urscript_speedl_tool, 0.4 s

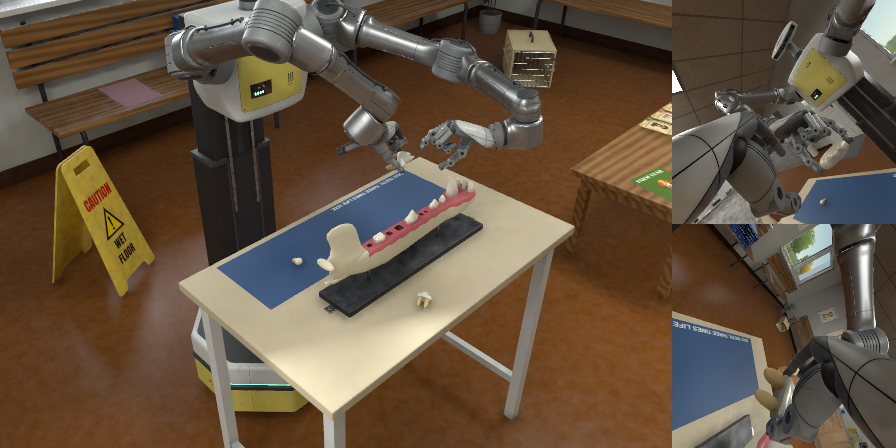R 156 841 1518, 52 85 11, 10 -18 98, 42, tips 12 12 134, 16 91 136, 7 48 68, -11 46 60. L 237 794 1454, -71 70 -6, 71 71 -6, 36, tips 13 -14 134, 16 -87 136, 7 -47 80, -11 -44 71. Base. Camera 1064, -1 57 82, 100 1 0

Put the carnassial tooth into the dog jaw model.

speedl(in_tool([-0.048, -0.086, -0.134, -0.20, -0.04, -0.25]), a=5) # right
rq_move(189) # right
set_thumb([0.000, 0.000, 0.000]) # right
set_index([0.000, 0.000, 0.000]) # right
set_middle([0.000, 0.000, 0.000]) # right
set_ring([0.000, 0.000, 0.000]) # right
speedl(in_tool([0.018, -0.116, 0.030, 0.90, 0.12, -0.63]), a=5) # left
rq_move(166) # left
set_thumb([0.000, 0.000, 0.000]) # left
set_index([0.000, 0.000, 0.000]) # left
set_middle([0.000, 0.000, 0.000]) # left
set_ring([0.000, 0.000, 0.000]) # left
set_base([0.000, 0.000, 0.000])
